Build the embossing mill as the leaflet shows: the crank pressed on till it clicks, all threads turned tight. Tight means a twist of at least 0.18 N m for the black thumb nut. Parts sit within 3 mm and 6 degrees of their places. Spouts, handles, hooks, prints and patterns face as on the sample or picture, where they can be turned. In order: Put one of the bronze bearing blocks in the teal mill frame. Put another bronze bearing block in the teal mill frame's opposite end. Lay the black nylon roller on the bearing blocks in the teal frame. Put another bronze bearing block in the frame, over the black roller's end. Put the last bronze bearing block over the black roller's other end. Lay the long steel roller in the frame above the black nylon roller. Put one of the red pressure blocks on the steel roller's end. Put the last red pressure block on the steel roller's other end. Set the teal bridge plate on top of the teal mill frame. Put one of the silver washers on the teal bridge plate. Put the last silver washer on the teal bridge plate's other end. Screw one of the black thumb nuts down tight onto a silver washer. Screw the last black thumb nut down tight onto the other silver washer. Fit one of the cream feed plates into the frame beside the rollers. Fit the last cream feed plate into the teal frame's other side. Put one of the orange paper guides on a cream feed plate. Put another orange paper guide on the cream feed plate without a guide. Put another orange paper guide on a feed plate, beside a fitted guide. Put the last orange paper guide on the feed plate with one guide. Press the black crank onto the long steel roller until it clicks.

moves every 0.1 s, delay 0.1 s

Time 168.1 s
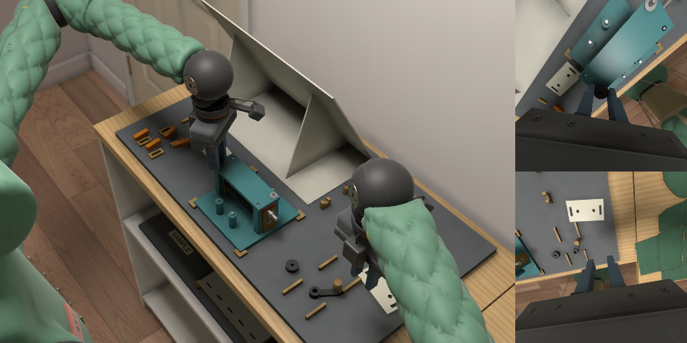C547 R541717394500600500561500421023e558670270 L478727471502600498453500412024e384686555

L499498500504555499500e506506500
L499498500504556499500
L499498500504556498500
L499498500503557498500e504507500
L499498500502556498500
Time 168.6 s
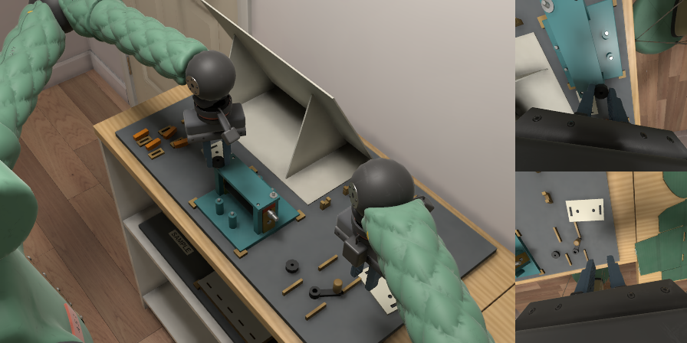C547 R541717394500600500561500421023e558670269 L478728471501600499400500492024e386690555

L499498500502555498500
L499498500502555497500e503508499
L499498500502557497500
L499498500501555498500
L499498500501555499500e501509501
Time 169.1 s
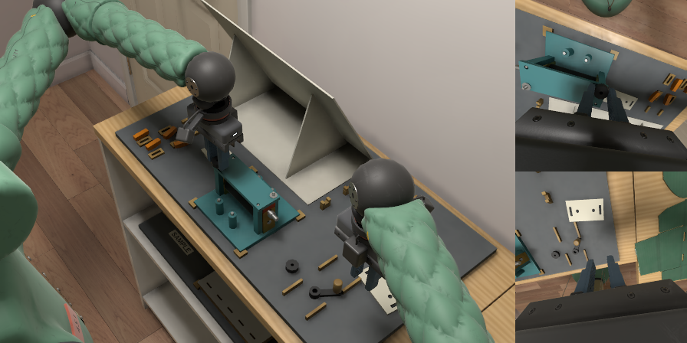C547 R541717394500600500561500421023e558670269 L478728471501600501441500580024e387693555

L499498500501555499500
L499498500501556499500
L499498500501557499500e503507499
L499498500501552499500
L499498500501533499500
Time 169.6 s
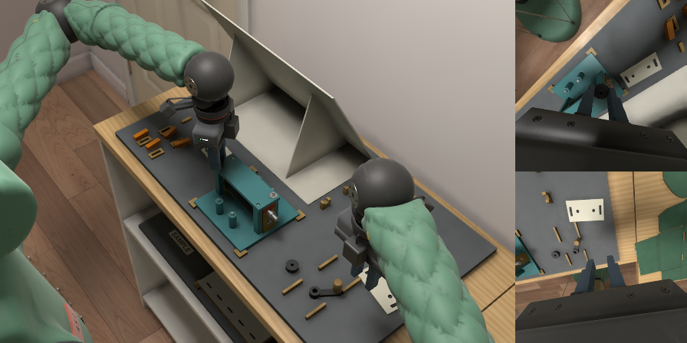C547 R541717394500600500561500421023e558670270 L478728471502600500536500593024e387697556

hold
L499497500501502499500
hold
L499498500502500499510
L499498500502500499509
hold
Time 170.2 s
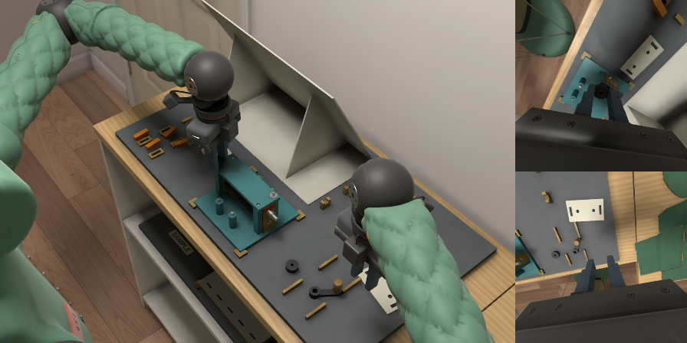C547 R541717394500600500561500421023e558669270 L478728471502600499553500585024e387698556

L499498500501500500500
L499499500500496500500
L499499500500477500500
L499499500499457500500
L499499499499446500500e500493500
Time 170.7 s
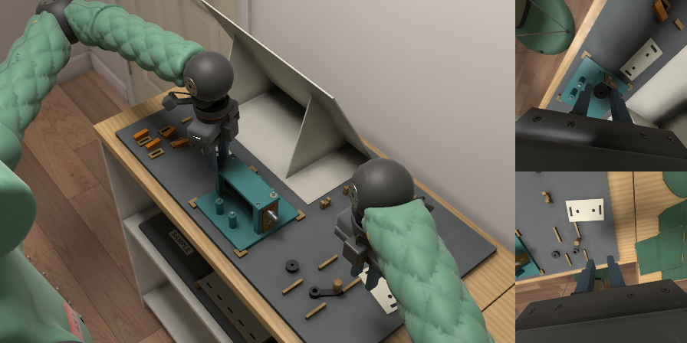C547 R541717394500600500561500421023e558669270 L478727471502600500542499591033e388697556

L499499500499445499500
L499498500499444499500
L499498500499443500500
L499499500499444500500e500493500
L499499500499445500500
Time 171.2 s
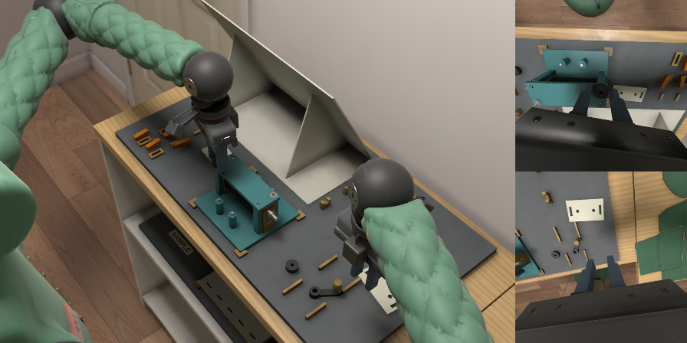C547 R541717394500600500561500421023e558670270 L478727471502600501447501585033e387694555

L498498500499443499500
L499499499498444499500e500496499
L499499499498444500500
L499498500498443500500
L499498500499444500500e500494500
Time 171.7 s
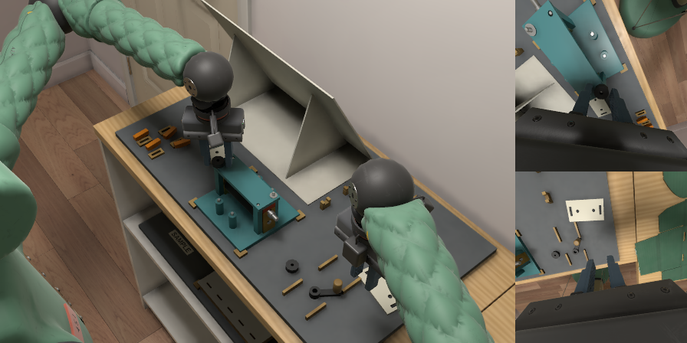C547 R541717394500600500561500421023e558670270 L478727471503600500400503501033e386690555

L499499500499444500500
L499499500499444500500
L499499500499445500500e500495500
L499499500499444499500
L499498499499443499500
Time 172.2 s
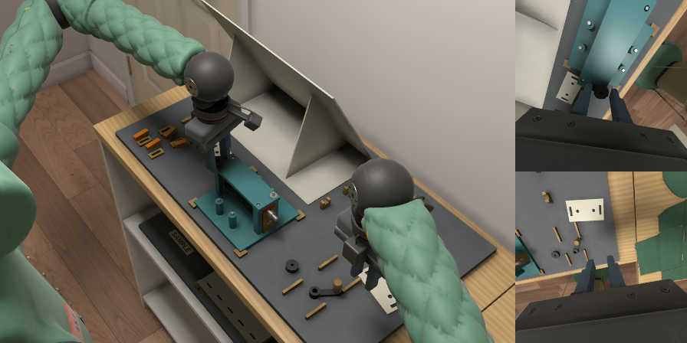C547 R541717394500600500561500421023e558670270 L478727471502600501445502416033e385686555

L498499499498444500500e500494499
L499499500498444500500
L499498500499444499500
L499499500499445499500e500494499
L499499500498445500500
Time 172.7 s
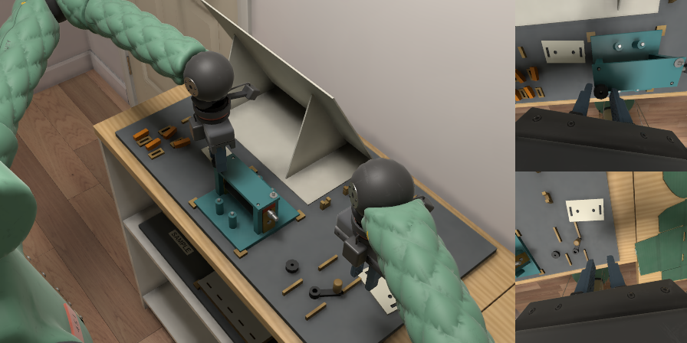C547 R541717394500600500561500421023e558670270 L478727471502600501543500410033e384682555

L499498500498443500500
L499499499499445500500e502494499
L499499500499444500500
L499498500499444499500
L498499500499448499500e499494499
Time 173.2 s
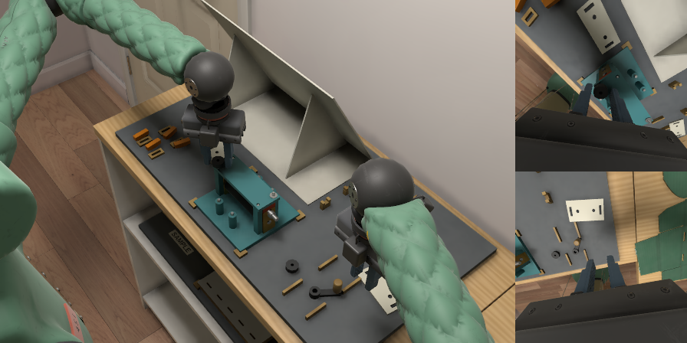C547 R541717394500600500561500421023e558670270 L479727471502600501599498488033e383678554

L498499499499466500500
L499498499
L500499500500498500500
hold
hold
